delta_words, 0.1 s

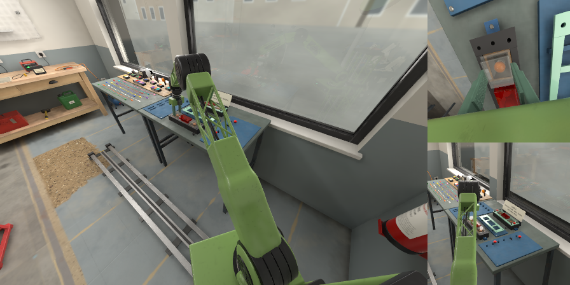R -292 593 997, -13 99 -3, 61 11 78, 46. Base. Head -16 42. Camera 1474, 0 67 74, 100 0 0

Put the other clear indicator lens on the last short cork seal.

R right 3 down 1 close 10 B500500500
